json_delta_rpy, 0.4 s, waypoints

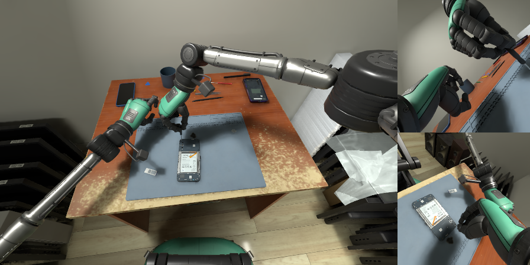R 479 62 844, -3 -18 -98, -36 92 -16, 0, tips 16 37 124, 21 50 122, 4 48 119, -9 33 67, -19 34 62. L 578 161 825, 73 -24 -63, -54 37 -76, 10, tips 17 -29 107, 18 -65 108, 7 -44 74, -10 -41 65, -21 -40 59. Base. Head 0 44. Camera 148 1 1258, 60 0 -80, 0 -100 0

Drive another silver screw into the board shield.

{"right": {"position": {"x": 0.2, "y": 1.0, "z": -0.3}, "rotation": {"roll": 0.0, "pitch": 0.0, "yaw": -14.8}, "thumb": {"thumb_x": -0.1, "thumb_y": 7.0, "thumb_z": -2.2}, "index": {"index_x": -0.3, "index_y": -3.4, "index_z": -1.2}, "middle": {"middle_x": 0.8, "middle_y": -2.3, "middle_z": -0.8}, "ring": {"ring_x": 0.0, "ring_y": -0.9, "ring_z": 0.6}, "little": {"little_x": 0.5, "little_y": -0.4, "little_z": 0.3}}, "left": {"position": {"x": 0.0, "y": -0.2, "z": 0.0}, "rotation": {"roll": 0.0, "pitch": 0.1, "yaw": 0.0}, "thumb": {"thumb_x": 0.0, "thumb_y": -0.5, "thumb_z": -0.9}, "index": {"index_x": 0.0, "index_y": 0.0, "index_z": -0.1}, "middle": {"middle_x": 0.0, "middle_y": 0.0, "middle_z": 0.1}, "ring": {"ring_x": 0.0, "ring_y": -0.1, "ring_z": -0.4}, "little": {"little_x": 0.2, "little_y": 0.0, "little_z": 0.0}}, "base": {"forward": -0.1, "left": 0.0, "turn_left": 0.0}, "head": {"pan": 0.1, "tilt": 0.0}}
